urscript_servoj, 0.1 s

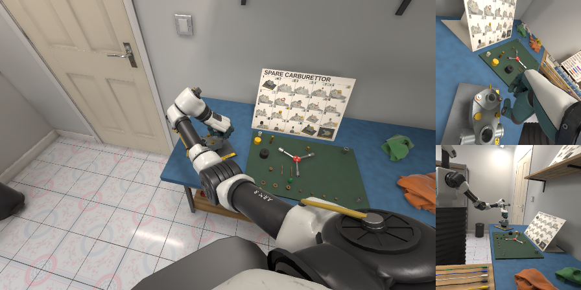R joints 47 -6 51 -42 -113 109, 540 -282 129, -2 -4 -100, -43 -90 4, 7, tips 17 31 107, 18 63 108, 6 43 74, -10 40 66, -21 40 59. Torso joints 395. Base. Head -26 49. Camera 69 -37 694, 58 -28 -76, -43 -90 0
servoj([0.8133, -0.1083, 0.8818, -0.7263, -1.9803, 1.9066])
rq_move(238)
set_thumb([0.017, 0.031, 0.107])
set_index([0.018, 0.063, 0.108])
set_middle([0.006, 0.043, 0.074])
set_ring([-0.010, 0.040, 0.066])
set_little([-0.021, 0.040, 0.059])
set_torso([0.395])
set_base([0.000, 0.000, 0.0000])
set_head([-0.4484, 0.8511])

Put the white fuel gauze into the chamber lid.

servoj([0.7774, -0.1163, 0.9977, -0.7788, -1.9657, 1.7449])
rq_move(237)
set_index([0.018, 0.062, 0.108])
set_middle([0.006, 0.043, 0.075])
set_little([-0.021, 0.039, 0.059])
set_head([-0.4463, 0.8507])
